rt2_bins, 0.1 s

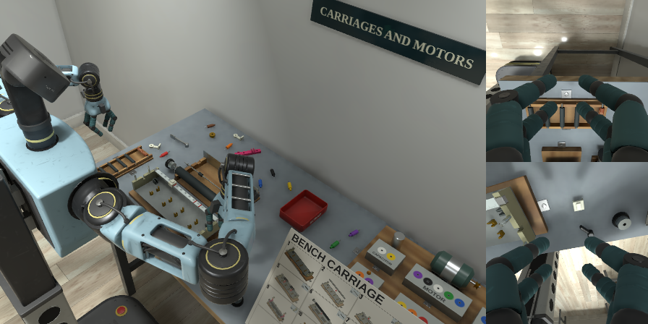R 324 -294 151, -22 6 -97, -23 -97 -1, 38, tips 18 -27 131, 19 27 131, -19 26 131, -19 -26 131. L 363 390 110, 0 0 -100, 100 0 0, 23, tips 19 20 131, 19 -19 131, -19 -20 131, -19 19 131. Base. Camera -157 -822 1039, 54 52 -66, 70 -71 3

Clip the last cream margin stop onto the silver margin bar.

0 128 126 110 128 129 136 167 128 128 128 128 128 128 128 128 128 128 128 128 128 128 128 128 128 128 201 128 128 128 128 128 128 128 128 128 128 128 128 128 128 128
